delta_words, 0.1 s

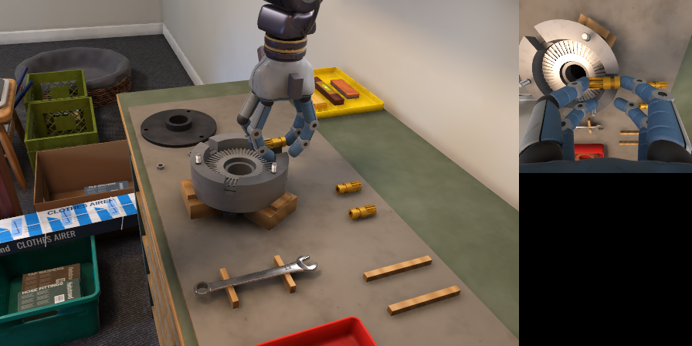R 44 370 626, -1 100 0, 93 1 36, 40, tips 18 -29 147, 18 28 147, -18 21 146, -18 -20 146. Base. Camera 483, 2 56 83, 100 -4 0

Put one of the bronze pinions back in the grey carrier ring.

R down 2 close 15t500505499i500494499m500499500r500500500
